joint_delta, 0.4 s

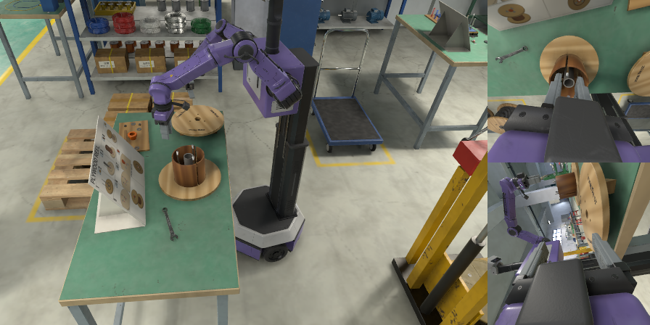R joints 106 83 28 87 39 -104 -14, 365 -354 978, 4 100 -5, 0 -5 -100, 88. L joints 144 -2 4 82 19 -72 -2, 573 213 1114, 0 0 -100, -44 -90 0, 28. Torso joints 828. Base. Camera 656 1408 1981, -25 -71 -66, -95 30 3

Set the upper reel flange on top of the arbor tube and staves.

R398410499464582510398500 L499500500499500500500500 B500500500
